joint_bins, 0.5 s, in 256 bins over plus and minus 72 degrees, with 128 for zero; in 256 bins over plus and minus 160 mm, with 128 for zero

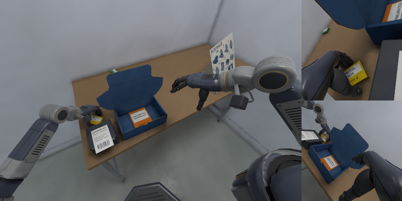R joints 79 75 -57 124 98 -74 -2, 393 -188 1055, 18 19 -97, 68 69 26, 96, tips 15 -12 123, 21 105 125, 4 106 125, -13 107 121, -28 105 102. L joints 67 51 -80 97 53 -65 -1, 515 246 816, 0 0 -100, -92 40 0, 73, tips 15 -4 125, 21 -91 126, 4 -93 125, -13 -93 122, -28 -94 108. Torso joints 519. Base. Head -8 48. Camera 111 -12 1379, 66 -10 -74, -14 -99 0

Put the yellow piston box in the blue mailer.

128 128 128 128 128 128 128 255 128 128 128 128 128 128 128 128 128 128 128 128 128 128 128 128 128 128 128 128 128 128 141 128 117 128 128 138 128 128 139 128 128 137 128 128 141 130 128 128 128 128 128 128
